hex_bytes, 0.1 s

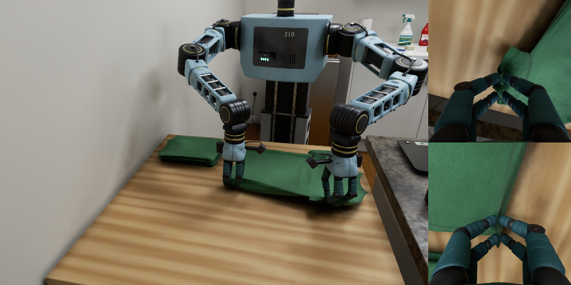R 52 540 877, 0 100 1, -19 0 -98, 0, tips 19 -10 129, 19 6 128, -19 8 129, -19 -8 129. L 313 511 730, 0 100 0, -10 0 99, 0, tips 18 9 129, 19 -6 128, -19 -8 128, -19 9 129. Base. Camera 1425, -1 43 90, 100 2 0

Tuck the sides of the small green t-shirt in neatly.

7FF7E97ED7E57FD814FFF8008008008008008008008008008008008007ED83C7BC800801835FFF800800800800800800800800800800800800800800800
